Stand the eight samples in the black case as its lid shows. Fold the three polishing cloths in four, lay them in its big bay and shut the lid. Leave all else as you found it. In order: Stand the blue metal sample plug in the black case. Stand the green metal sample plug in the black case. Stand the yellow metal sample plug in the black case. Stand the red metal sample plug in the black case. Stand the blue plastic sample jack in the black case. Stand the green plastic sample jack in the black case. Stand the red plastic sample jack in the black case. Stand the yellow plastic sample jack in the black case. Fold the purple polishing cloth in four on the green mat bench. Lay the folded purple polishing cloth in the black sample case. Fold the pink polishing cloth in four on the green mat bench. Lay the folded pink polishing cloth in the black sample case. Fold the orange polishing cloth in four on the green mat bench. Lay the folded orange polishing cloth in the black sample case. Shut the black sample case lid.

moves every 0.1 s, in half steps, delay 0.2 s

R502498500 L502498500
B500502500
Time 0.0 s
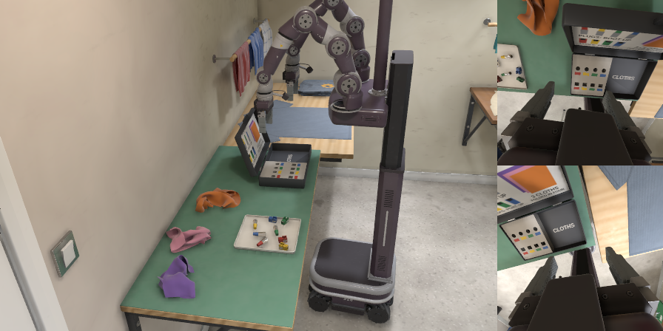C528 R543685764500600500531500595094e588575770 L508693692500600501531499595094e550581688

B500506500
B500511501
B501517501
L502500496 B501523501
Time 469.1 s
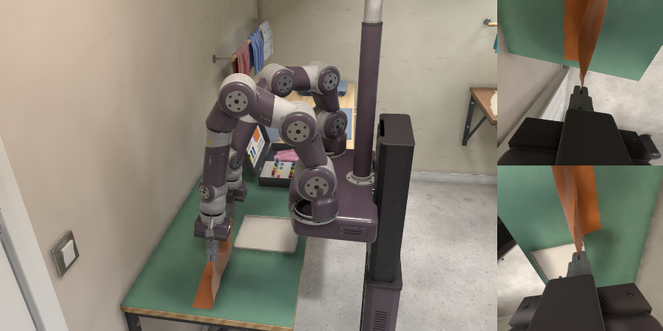C528 R476716555496599510402494521002e515605568 L464715499492599493598506479002e488593502

R559548489497500490500 L559546489497500492500
R559546489497500492500 L559546489497500494500
R561544489497500490500 L561544489499500490500
R563542489495500489500 L563540489499500488500
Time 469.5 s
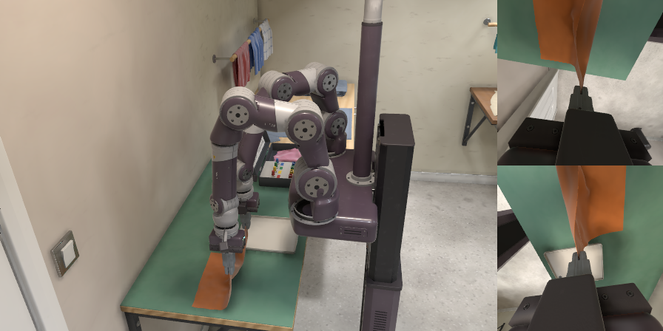C528 R488727552504600509402502521002e515610564 L476726496500600491598498479002e491602501

R563536489494500487500e509526487 L563534489497500488500e502520496
R561528489497500488500 L561528489497500488500
R551520492497500490500 L553522492497500490500
R538512494497500492500 L538514494497500494500
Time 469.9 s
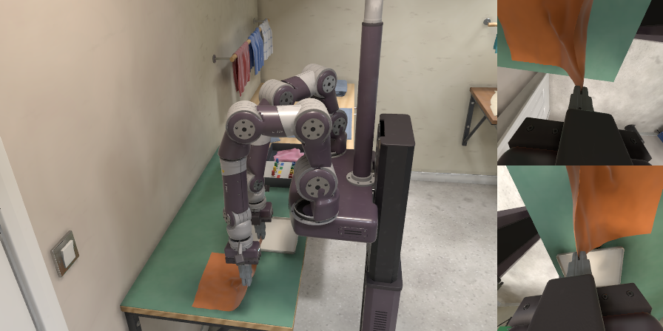C528 R500735550511599507403510521002e516615561 L488734493508599490597490479002e491609499

R520506496 L520506498
hold
R502500502 L502498502
hold
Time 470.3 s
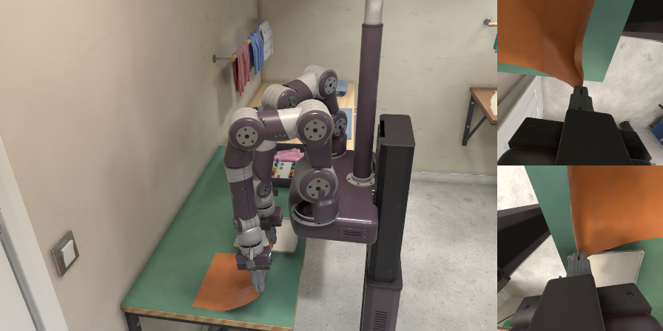C528 R507738548516599506403514521002e517617560 L495737492512599488597486479002e492611499

hold
hold
hold
hold
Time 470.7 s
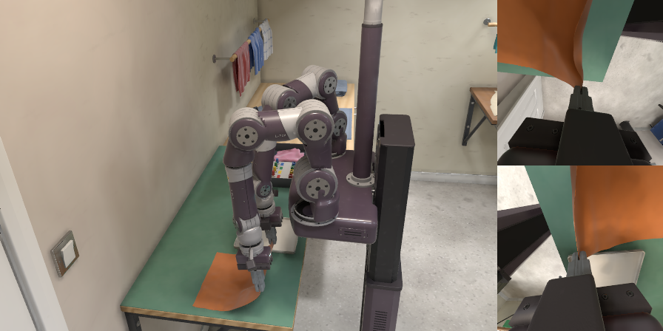C528 R507738548516599505403514521002e517617560 L495737492512599488597486479002e492611499

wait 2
R487494506 L487494506
R469490510 L469490510
R454486516 L451486514
R444484519 L440484517
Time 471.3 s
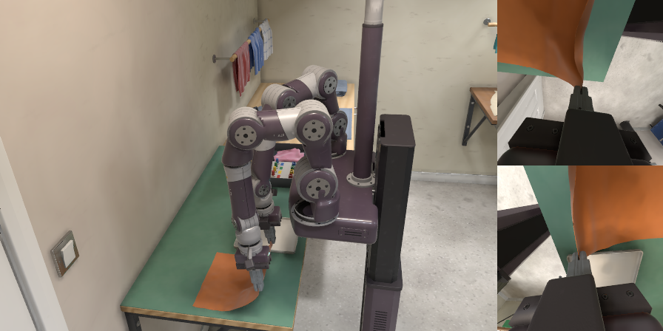C528 R504737549516599505403514521002e515616561 L492736493512599488597486479002e489610500

R438486519 L436488520
R438492519500500498500 L436492520500500498500
R440500519 L436500520500500496500
R442506519500500498500 L436506520500500496500
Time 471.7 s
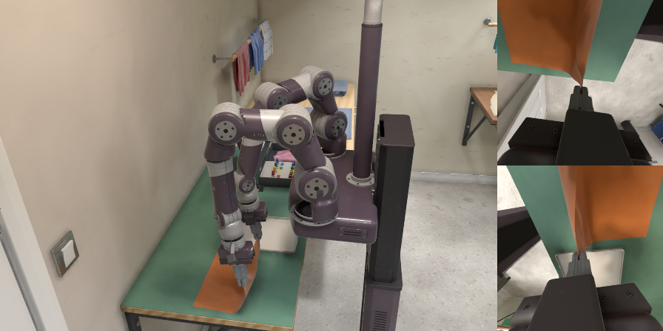C528 R491735553517598505403515521002e509617565 L479734496513598488597485479002e477608503

R444514519500500496500 L438514519500500496500
R446520518499500494500 L440518519500500496500
R450526518499500494500 L446524518498500496500
R454530518499500494500 L450528518497500494500
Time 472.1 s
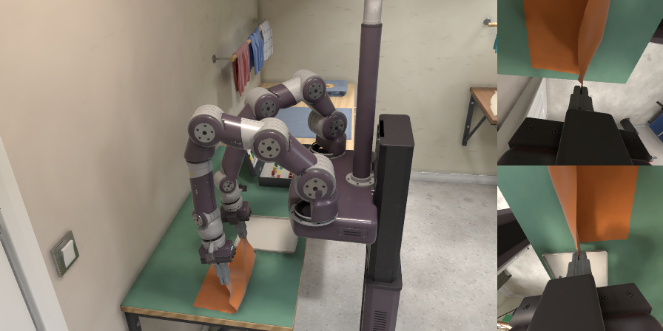C528 R479737556521598504404519521002e501623568 L466737500517598488596481479002e466612506

R459534515497500494500 L455532515499500492500
R465536512497500492500 L461536513499500492500
R469538512497500492500 L465538512497500494500
R471540511499500494500 L467538510497500494500
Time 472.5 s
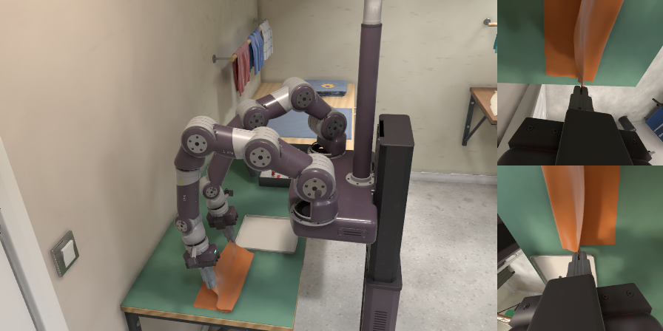C528 R469745559526596503405525520002e494634571 L456744503523596487595475480002e461622509

R473540509499500494500e470554506 L473538509497500494500e490534503
R479538507e472548503 L477538507500500496500e494528503
R485530506498500498500e480538504 L482532504500500496500e494528501
R488522503498500498500e486530504 L488524503e492534503
